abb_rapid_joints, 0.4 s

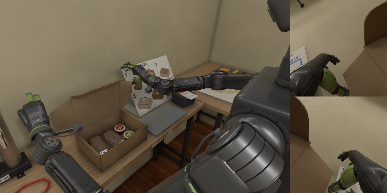R joints 65 32 -78 89 -40 -47 111, 695 -81 1045, 88 23 -42, 44 -1 90, 88, tips 15 -5 125, 24 98 125, 6 98 125, -10 40 66, -22 39 59. L joints 30 30 3 80 91 -20 -54, 684 369 1042, 88 -22 -41, -43 0 -91, 88, tips 15 5 124, 24 -98 125, 6 -99 126, -10 -40 66, -21 -39 60. Torso joints 408. Base. Camera 23 506 1412, 59 -65 -49, -73 -68 2
T_ROB_R: MoveAbsJ [65.1,31.6,-78.0,88.6,-39.6,-46.6,110.7], vmax, fine, tool0;
T_ROB_R: g_MoveTo 88.1;
T_ROB_R: Set_thumb [14.6,-5.0,124.6];
T_ROB_R: Set_index [23.6,97.8,125.3];
T_ROB_R: Set_middle [6.1,98.4,125.3];
T_ROB_R: Set_ring [-9.8,40.0,65.8];
T_ROB_R: Set_little [-21.6,38.8,59.4];
T_ROB_L: MoveAbsJ [29.6,29.9,2.7,79.8,91.1,-19.8,-53.9], vmax, fine, tool0;
T_ROB_L: g_MoveTo 88.4;
T_ROB_L: Set_thumb [15.3,5.1,124.2];
T_ROB_L: Set_index [23.8,-98.0,125.3];
T_ROB_L: Set_middle [6.1,-98.7,125.6];
T_ROB_L: Set_ring [-9.6,-40.3,66.4];
T_ROB_L: Set_little [-21.5,-39.4,60.0];
Set_torso [407.6];
Set_base [0.0,0.0,0.0];

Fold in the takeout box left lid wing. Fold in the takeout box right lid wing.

T_ROB_R: MoveAbsJ [64.1,30.2,-77.9,90.9,-39.1,-49.6,108.1], vmax, fine, tool0;
T_ROB_R: g_MoveTo 88.5;
T_ROB_R: Set_index [23.6,98.0,125.2];
T_ROB_R: Set_middle [6.0,98.9,125.6];
T_ROB_R: Set_ring [-9.9,40.1,65.8];
T_ROB_R: Set_little [-21.5,38.6,59.5];
T_ROB_L: MoveAbsJ [26.9,30.9,1.2,84.4,85.3,-17.2,-46.2], vmax, fine, tool0;
T_ROB_L: g_MoveTo 88.3;
T_ROB_L: Set_thumb [15.2,5.0,124.2];
T_ROB_L: Set_index [23.5,-97.7,125.4];
T_ROB_L: Set_middle [6.1,-98.8,125.6];
T_ROB_L: Set_ring [-9.6,-40.3,66.5];
T_ROB_L: Set_little [-21.3,-39.4,60.1];
